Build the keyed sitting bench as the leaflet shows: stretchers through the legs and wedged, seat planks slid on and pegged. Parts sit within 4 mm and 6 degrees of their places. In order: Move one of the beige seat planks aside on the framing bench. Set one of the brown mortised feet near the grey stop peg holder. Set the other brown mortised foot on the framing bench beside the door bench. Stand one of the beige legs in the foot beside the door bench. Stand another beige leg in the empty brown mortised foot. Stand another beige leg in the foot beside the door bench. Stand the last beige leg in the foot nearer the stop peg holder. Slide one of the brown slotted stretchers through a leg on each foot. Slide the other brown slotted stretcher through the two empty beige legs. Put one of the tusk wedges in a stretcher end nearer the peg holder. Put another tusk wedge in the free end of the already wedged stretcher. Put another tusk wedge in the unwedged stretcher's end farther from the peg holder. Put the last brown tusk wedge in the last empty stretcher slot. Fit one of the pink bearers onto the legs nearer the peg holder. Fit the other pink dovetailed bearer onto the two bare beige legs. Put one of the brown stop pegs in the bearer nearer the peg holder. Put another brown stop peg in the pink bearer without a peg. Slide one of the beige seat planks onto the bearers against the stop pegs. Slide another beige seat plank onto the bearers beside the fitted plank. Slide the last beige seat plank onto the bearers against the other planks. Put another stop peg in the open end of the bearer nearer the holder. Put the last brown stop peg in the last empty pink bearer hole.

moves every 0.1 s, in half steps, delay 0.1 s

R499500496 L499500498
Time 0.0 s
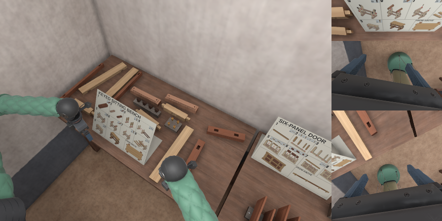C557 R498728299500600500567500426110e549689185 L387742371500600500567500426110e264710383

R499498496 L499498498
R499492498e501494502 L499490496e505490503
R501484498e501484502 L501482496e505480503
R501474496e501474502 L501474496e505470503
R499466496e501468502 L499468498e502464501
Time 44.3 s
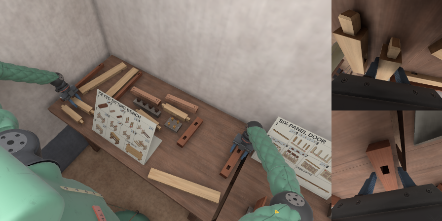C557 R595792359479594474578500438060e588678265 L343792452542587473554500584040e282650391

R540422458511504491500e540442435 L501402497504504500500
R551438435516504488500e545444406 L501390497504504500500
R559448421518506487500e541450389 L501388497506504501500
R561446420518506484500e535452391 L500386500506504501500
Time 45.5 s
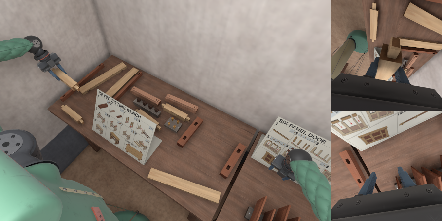C557 R627758320507600507571500429060e602651205 L343726452537591480562491578040e261635361

R515482479 L541400486513510501500
R509492485503500498500 L562420478515512502500
R505498492 L582446470515512502500e500506504
L598466465517512501500
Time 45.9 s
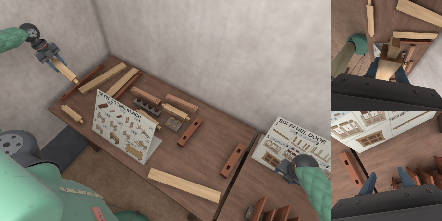C557 R630755316510599510570500429060e601650197 L355706448534593488569484571040e260633357

R501500497 L604484463517514501500
L604496463517514501500
L607500464517514501500e525512548
L604500463515512502500e528516553
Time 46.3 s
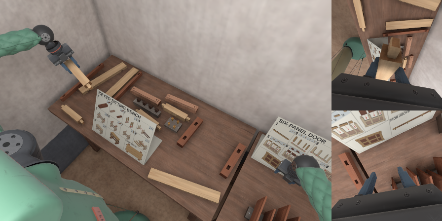C557 R630755316510599510570500429060e601650197 L377704441531595497576477561040e263634364

L604498463517512501500e529516555
L606498462518514503500e535520563
L604500463518514503500
L606498462517514501500
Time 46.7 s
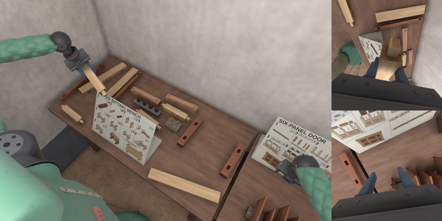C557 R630755316510599510570500429060e601649197 L400704433529595506582471550040e270638376

L602500462515512502500
L603498464515512502500
L607498464517514501500
L604498463517514501500
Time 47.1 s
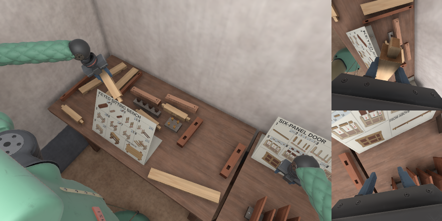C557 R630755316510599510570500429060e601649197 L422704426529595515586468538040e283643392

L604500463518514503500
L606498462518514503500
L606498462518512503500
L606498462515512502500
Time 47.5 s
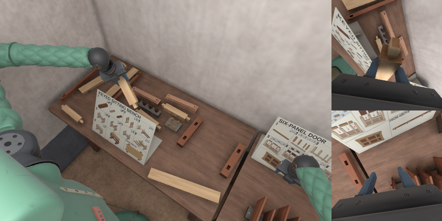C557 R630755316510599510570500429060e601649197 L444704418529593525590465525040e303652409

L604498463515512502500e622536575
L604498463518514503500
L603498464518514503500
L604498463517514501500
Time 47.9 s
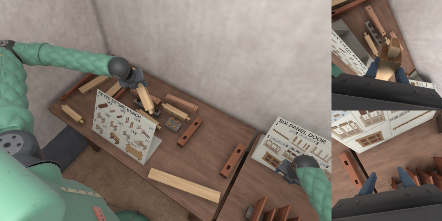C557 R630755316510599510570500429060e601650197 L464703412529590532593465514040e322657421

L604498463517512501500
L606498462518512503500e645526539
L607498464518514503500e642516531
L605498465518514503500e637516523
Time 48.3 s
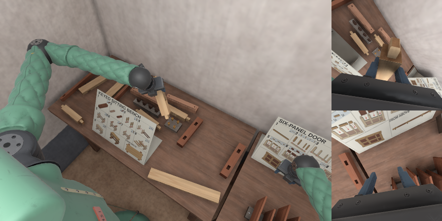C557 R630755316510599510570500429060e601649197 L490703403531585542594466499040e358664432

L604500463515514502500e636516514
L606502462517514501500e635512508
L606508462518514503500e633510502
L602518462518514503500e626514494
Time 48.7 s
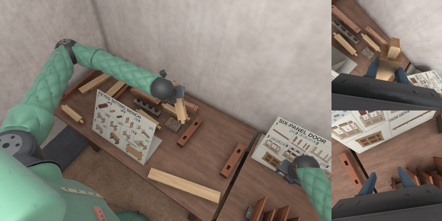C557 R630755315510599510570500429060e601649197 L512704396534580549594469485040e386667433

L601526465517514501500e619518487
L598534467517514501500e613518481
L593544468518512503500e608516480
L589550468518512503500e600522475
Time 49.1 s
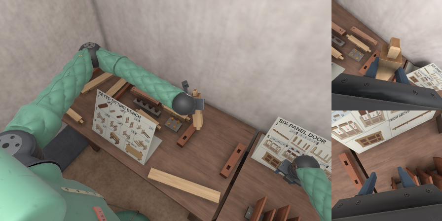C557 R630755315510599510570500429060e601649197 L534711388537574556593474473040e410670430

L587558469517514501500e593522472
L584558471515514502500
L585562470515514502500
L585560470515512502500e586526460
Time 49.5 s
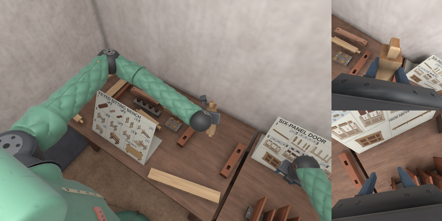C557 R630755315510599510570500429060e601650196 L553723382541568561590480461040e429675423

L584562471517512501500e587520458
L586562472517514501500e585520454
L586564472517514504500e582526451
L586560472517514504500e582524446
